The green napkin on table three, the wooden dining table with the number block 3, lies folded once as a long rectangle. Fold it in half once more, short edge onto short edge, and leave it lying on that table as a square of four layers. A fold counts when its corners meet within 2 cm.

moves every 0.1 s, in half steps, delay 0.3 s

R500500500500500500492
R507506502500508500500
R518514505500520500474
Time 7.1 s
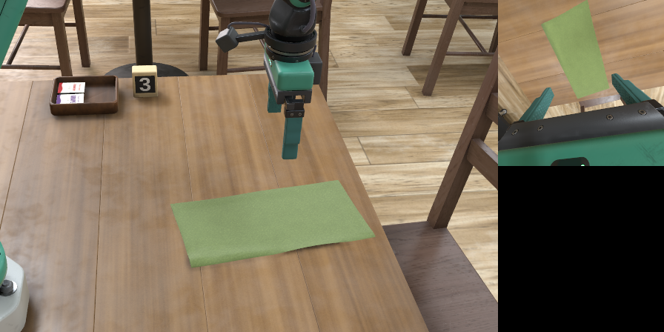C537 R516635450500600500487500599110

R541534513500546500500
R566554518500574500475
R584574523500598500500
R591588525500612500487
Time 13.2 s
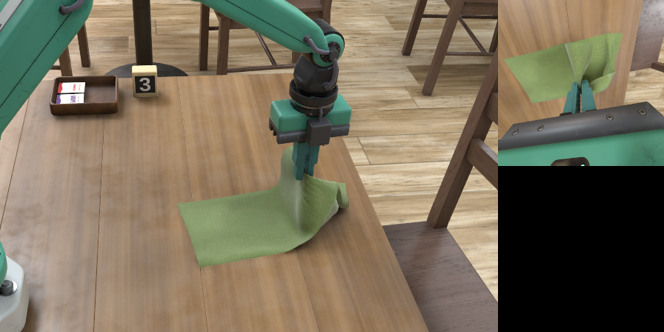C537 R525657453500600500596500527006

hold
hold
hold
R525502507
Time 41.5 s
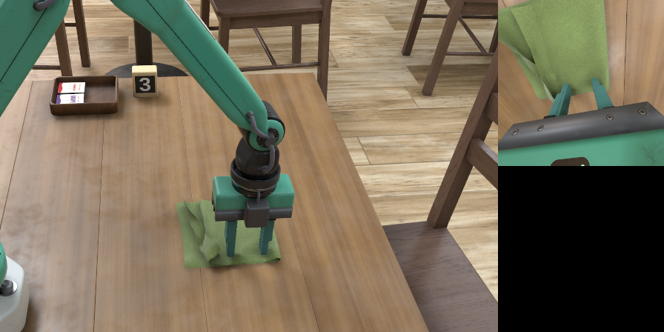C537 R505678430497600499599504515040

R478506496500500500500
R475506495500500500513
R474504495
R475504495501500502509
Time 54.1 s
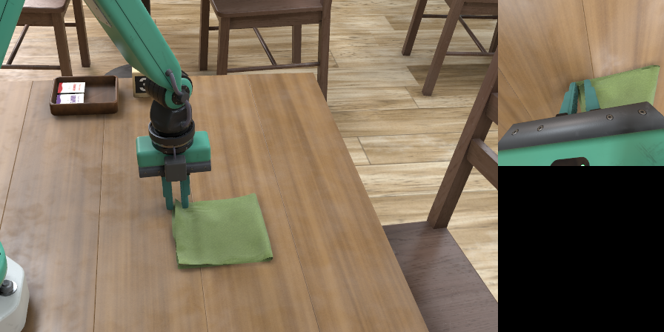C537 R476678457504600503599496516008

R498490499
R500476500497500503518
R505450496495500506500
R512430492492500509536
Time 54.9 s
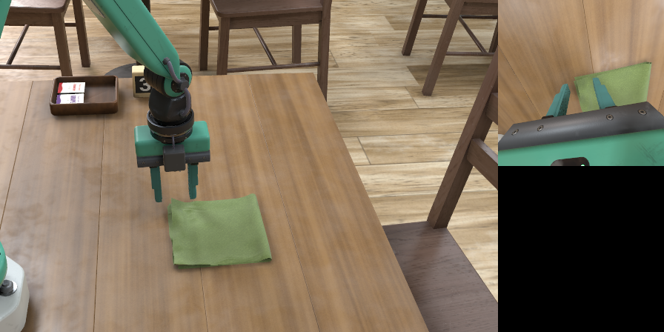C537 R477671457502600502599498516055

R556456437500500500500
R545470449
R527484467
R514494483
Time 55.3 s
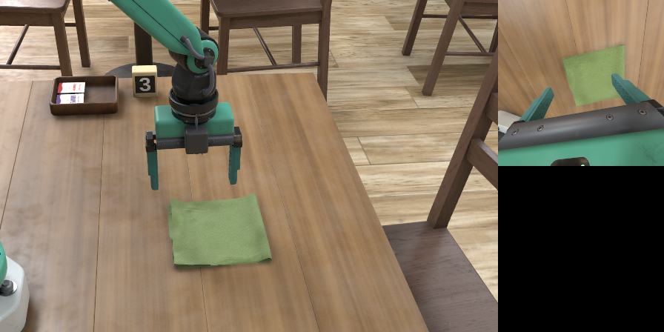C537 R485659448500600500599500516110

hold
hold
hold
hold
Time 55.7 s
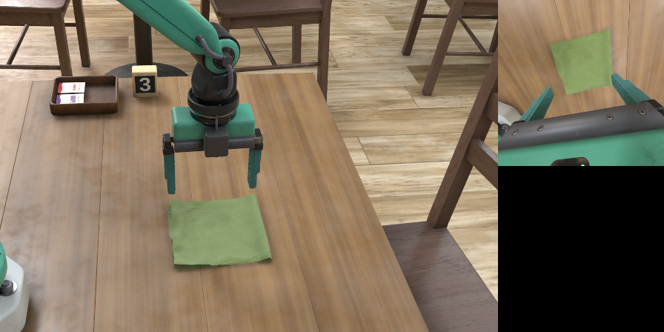C537 R491655441500600500599500515110

hold
hold
hold
hold
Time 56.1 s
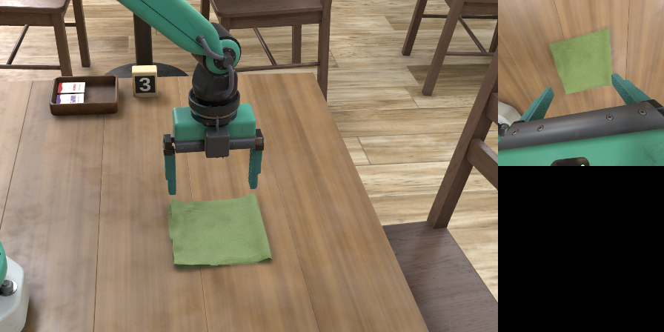C537 R492655441500600500599500516110

hold
hold
hold
hold
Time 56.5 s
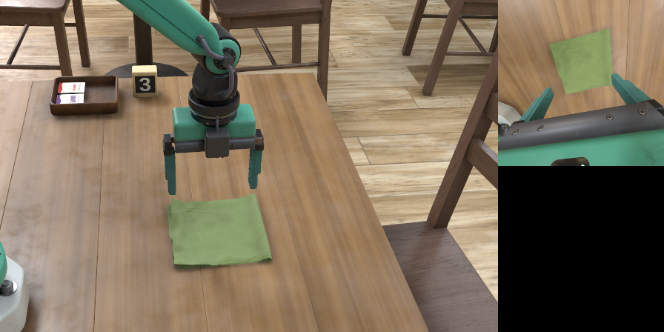C537 R491655441500600500599500516110

done
